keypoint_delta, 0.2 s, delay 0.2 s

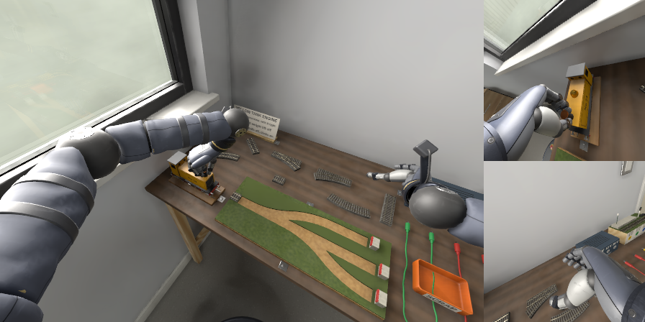R 402 422 368, -19 64 74, 97 0 25, 75, tips 15 2 124, 21 92 125, 4 92 125, -12 93 122, -28 94 107. L -122 495 433, 0 100 0, 100 0 10, 7, tips 15 -35 124, 24 -57 125, 6 -56 125, -10 -43 56, -22 -42 51. Base. Camera 613, 0 72 70, 100 0 0

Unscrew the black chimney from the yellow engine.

R500500500495500500503500502t500499500m500499500r500500500l500500500 L500500501502500506496500492t500503500i500497500m500497500r500500500l501500501 B500500500
